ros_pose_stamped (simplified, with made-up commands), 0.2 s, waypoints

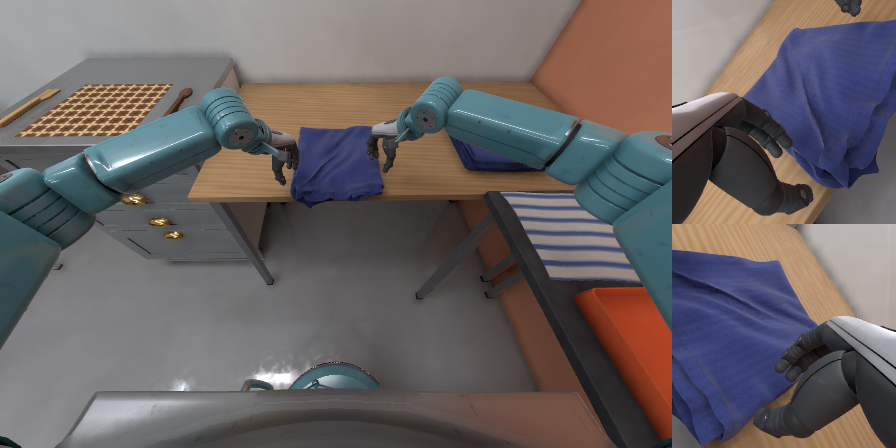R 659 -117 878, 2 0 -100, 89 45 1, 44, tips 15 17 125, 21 76 125, 4 76 125. L 607 124 883, 0 0 -100, -95 30 0, 44, tips 15 -18 124, 21 -77 125, 4 -76 125. Base. Head 0 55. Camera 171 0 1276, 57 0 -82, 0 -100 0
right_pose: {position: {x: 0.6586, y: -0.1171, z: 0.8776}, orientation: {x: 0.525, y: 0.851, z: 0.003, w: 0.007}}
right_gripper: {position: 0.0440}
right_thumb: {thumb_x: 0.0155, thumb_y: 0.0171, thumb_z: 0.1247}
right_index: {index_x: 0.0211, index_y: 0.0758, index_z: 0.1253}
right_middle: {middle_x: 0.0040, middle_y: 0.0764, middle_z: 0.1251}
left_pose: {position: {x: 0.6069, y: 0.1235, z: 0.8831}, orientation: {x: 0.593, y: -0.805, z: -0.002, w: 0.000}}
left_gripper: {position: 0.0438}
left_thumb: {thumb_x: 0.0148, thumb_y: -0.0176, thumb_z: 0.1241}
left_index: {index_x: 0.0207, index_y: -0.0766, index_z: 0.1249}
left_middle: {middle_x: 0.0039, middle_y: -0.0764, middle_z: 0.1253}
base: {forward: 0.0000, left: 0.0000, turn_left: 0.000}
head: {pan: 0.001, tilt: 0.959}

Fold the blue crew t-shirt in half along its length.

right_pose: {position: {x: 0.6665, y: -0.1118, z: 0.8746}, orientation: {x: 0.547, y: 0.837, z: 0.000, w: 0.004}}
right_gripper: {position: 0.0441}
right_thumb: {thumb_x: 0.0157, thumb_y: 0.0171, thumb_z: 0.1246}
right_index: {index_x: 0.0211, index_y: 0.0757, index_z: 0.1253}
right_middle: {middle_x: 0.0039, middle_y: 0.0765, middle_z: 0.1251}
left_pose: {position: {x: 0.6275, y: 0.1159, z: 0.8784}, orientation: {x: 0.596, y: -0.803, z: -0.002, w: 0.000}}
left_gripper: {position: 0.0442}
left_thumb: {thumb_x: 0.0150, thumb_y: -0.0177, thumb_z: 0.1241}
left_index: {index_x: 0.0207, index_y: -0.0767, index_z: 0.1249}
left_middle: {middle_x: 0.0039, middle_y: -0.0756, middle_z: 0.1252}
base: {forward: 0.0001, left: 0.0000, turn_left: 0.000}
